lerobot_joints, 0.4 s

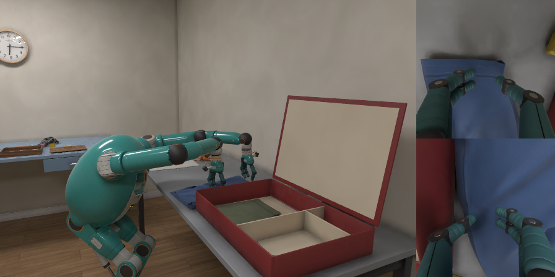R joints 132 37 -83 79 99 -90 -67, 557 11 59, 5 -5 -100, -74 67 -8, 34, tips 0 -26 146, 12 25 147, -12 25 147. L joints 125 46 -80 48 -94 93 -21, 712 230 61, 10 17 -98, 66 -75 -6, 34, tips 0 26 146, 12 -25 147, -12 -25 147. Torso joints 304. Base. Camera 778 -1497 608, -17 97 -18, 98 18 0
{"right_j1.pos": 132.0, "right_j2.pos": 36.9, "right_j3.pos": -83.4, "right_j4.pos": 79.4, "right_j5.pos": 99.0, "right_j6.pos": -89.8, "right_j7.pos": -67.4, "right_grip.pos": 27, "right_thumb_x.pos": 0.0, "right_thumb_y.pos": -25.8, "right_thumb_z.pos": 145.9, "right_index_x.pos": 11.5, "right_index_y.pos": 24.8, "right_index_z.pos": 146.9, "right_middle_x.pos": -11.5, "right_middle_y.pos": 24.9, "right_middle_z.pos": 146.7, "left_j1.pos": 124.6, "left_j2.pos": 46.5, "left_j3.pos": -80.0, "left_j4.pos": 48.1, "left_j5.pos": -94.4, "left_j6.pos": 93.0, "left_j7.pos": -20.6, "left_grip.pos": 27, "left_thumb_x.pos": 0.0, "left_thumb_y.pos": 26.4, "left_thumb_z.pos": 145.6, "left_index_x.pos": 11.5, "left_index_y.pos": -25.0, "left_index_z.pos": 146.8, "left_middle_x.pos": -11.5, "left_middle_y.pos": -25.2, "left_middle_z.pos": 146.6, "t1.pos": 303.8, "forward.pos": 0.0, "left.pos": 0.0, "turn_left.pos": 0.0}

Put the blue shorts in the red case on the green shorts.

{"right_j1.pos": 135.4, "right_j2.pos": 41.3, "right_j3.pos": -81.2, "right_j4.pos": 84.5, "right_j5.pos": 104.3, "right_j6.pos": -92.4, "right_j7.pos": -61.0, "right_grip.pos": 35, "right_thumb_x.pos": 0.0, "right_thumb_y.pos": -31.9, "right_thumb_z.pos": 145.9, "right_index_x.pos": 11.5, "right_index_y.pos": 29.8, "right_index_z.pos": 147.0, "right_middle_x.pos": -11.5, "right_middle_y.pos": 29.8, "right_middle_z.pos": 146.8, "left_j1.pos": 126.7, "left_j2.pos": 55.3, "left_j3.pos": -77.4, "left_j4.pos": 62.3, "left_j5.pos": -91.2, "left_j6.pos": 97.2, "left_j7.pos": -16.5, "left_grip.pos": 36, "left_thumb_x.pos": 0.0, "left_thumb_y.pos": 31.8, "left_thumb_z.pos": 145.6, "left_index_x.pos": 11.5, "left_index_y.pos": -31.5, "left_index_z.pos": 146.9, "left_middle_x.pos": -11.5, "left_middle_y.pos": -31.5, "left_middle_z.pos": 146.6, "t1.pos": 304.0, "forward.pos": 0.0, "left.pos": 0.0, "turn_left.pos": 0.0}
